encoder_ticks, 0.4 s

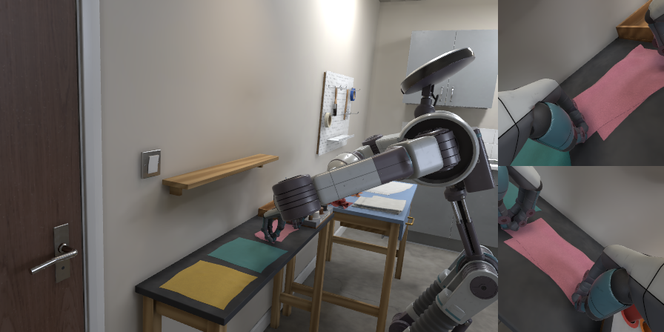R joints 94 54 -104 123 26 -61 81, 602 -143 823, 0 1 -100, 99 17 0, 0, tips 20 54 152, 30 63 155, 6 63 152. L joints 90 45 -97 118 27 -66 78, 631 76 822, 1 0 -100, -98 18 -1, 0, tips 22 -58 152, 30 -70 154, 6 -61 153. Torso joints 487. Base. Camera 51 1520 1437, 44 -88 -19, -89 -46 6
3119,2664,866,3453,2343,1352,2966,0,20,54,152,30,63,155,6,63,152,3069,2565,943,3396,2358,1295,2941,0,22,-58,152,30,-70,154,6,-61,153,487,0,0,2048

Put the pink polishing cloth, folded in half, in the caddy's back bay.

3137,2670,879,3465,2375,1340,2949,0,25,81,140,28,42,145,7,60,150,3087,2570,955,3409,2386,1282,2929,0,25,-82,141,29,-53,147,7,-54,149,487,0,0,2048
